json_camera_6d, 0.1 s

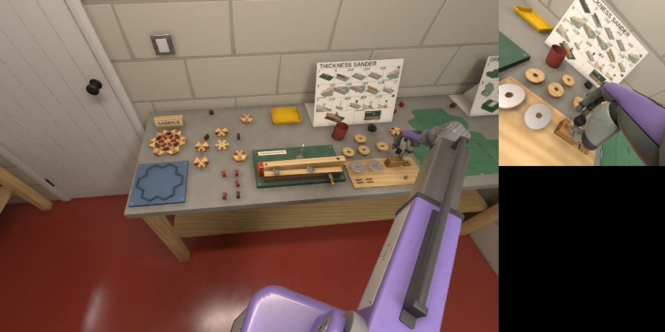R 617 -65 953, 0 61 80, -9 -79 60, 28, tips 15 26 122, 24 69 123, 6 69 123, -8 32 78, -18 32 70. Base. Camera 828, 0 -60 -80
{"arm": {"position": [0.617, -0.065, 0.953], "rotation": [-0.996, 0.070, -0.053, -0.088, -0.793, 0.603], "gripper": 0.028, "thumb": [0.015, 0.026, 0.122], "index": [0.024, 0.069, 0.123], "middle": [0.006, 0.069, 0.123], "ring": [-0.008, 0.032, 0.078], "little": [-0.018, 0.032, 0.070]}, "base": [0.000, 0.000, 0.000]}

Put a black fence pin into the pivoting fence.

{"arm": {"position": [0.619, -0.065, 0.953], "rotation": [-0.995, 0.076, -0.058, -0.096, -0.791, 0.604], "gripper": 0.027, "thumb": [0.015, 0.026, 0.122], "index": [0.024, 0.069, 0.123], "middle": [0.006, 0.069, 0.123], "ring": [-0.008, 0.031, 0.077], "little": [-0.018, 0.033, 0.070]}, "base": [0.000, 0.000, 0.000]}
